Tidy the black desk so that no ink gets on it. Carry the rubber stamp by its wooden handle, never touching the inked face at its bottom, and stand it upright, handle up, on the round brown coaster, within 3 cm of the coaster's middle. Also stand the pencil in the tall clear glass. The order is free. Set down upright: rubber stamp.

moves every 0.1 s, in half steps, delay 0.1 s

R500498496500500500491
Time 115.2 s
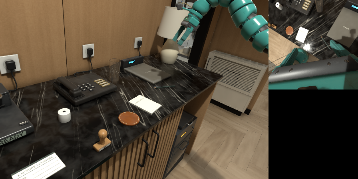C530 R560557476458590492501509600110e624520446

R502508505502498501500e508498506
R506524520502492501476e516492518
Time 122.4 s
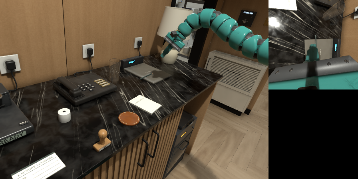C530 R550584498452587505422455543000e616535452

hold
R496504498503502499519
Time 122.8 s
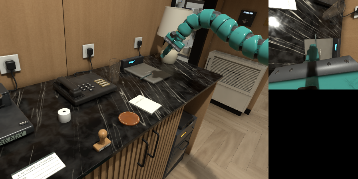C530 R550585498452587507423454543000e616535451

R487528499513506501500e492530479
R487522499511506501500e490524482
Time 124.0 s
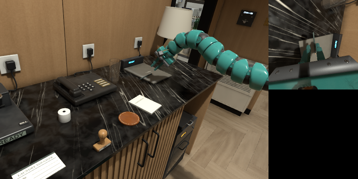C530 R541605501457583536428445542019e601558433

R470540499523524484500e413556440
R470526499522528481500e419538456
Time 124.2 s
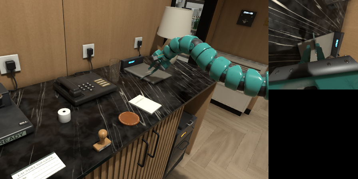C530 R537610501464582544428445543019e593564427

R471512500520528481500
R475500502520528481500
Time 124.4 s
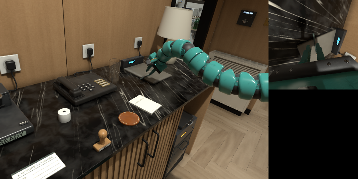C530 R534613502477580555430447548019e581569421

R478510505517526482500
R477528516516522483500
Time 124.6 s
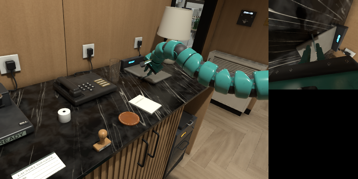C530 R532613502486579560430449550019e578569420

R484538526512516488500
R494538523507508494500
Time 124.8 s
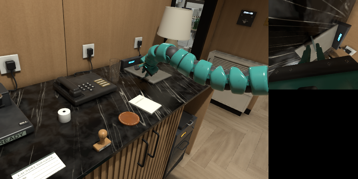C530 R530618504495576565431450553019e573569422

R500526515502504501500
R500508504
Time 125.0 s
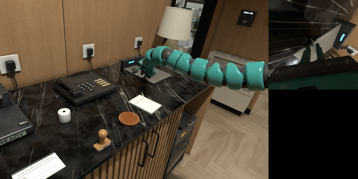C530 R530622507498575566432451554019e571569425

hold
hold
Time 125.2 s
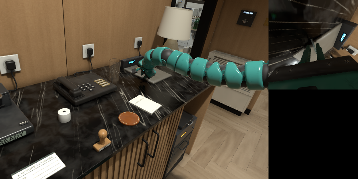C530 R530622508497575566432450554019e571569426

hold
R496504500500500500497
